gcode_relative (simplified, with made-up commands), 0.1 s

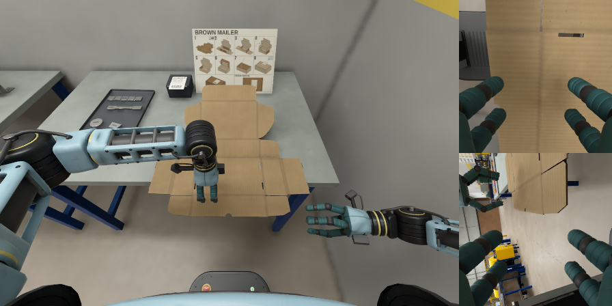R 288 -235 912, 16 92 -35, -6 -35 -94, 62, tips 19 -39 131, 19 39 131, -19 39 131, -19 -38 131. L 385 61 923, 0 0 -100, 100 1 0, 61, tips 18 39 131, 19 -39 131, -19 -39 131, -19 39 131. Base. Head 0 52. Camera 127 -2 1433, 61 0 -79, 0 -100 0

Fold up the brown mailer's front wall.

T1 G91 G1 X4.7 Y19.7 Z-5.0 A1.2 B-0.2 C-0.8 S62.3
T2 G91 G1 X22.3 Y3.3 Z-3.4 A0.0 B0.0 C0.0 S61.8
